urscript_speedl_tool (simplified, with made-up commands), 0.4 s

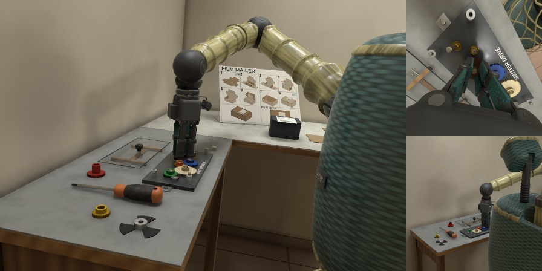R -34 255 808, 0 100 1, 39 1 -92, 16. Base. Camera 293, 2 25 97, 100 -9 0

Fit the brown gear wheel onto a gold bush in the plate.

speedl(in_tool([-0.001, 0.001, 0.001, 0.00, 0.00, 0.00]), a=5)
rq_move(186)
set_base([0.000, 0.000, 0.000])
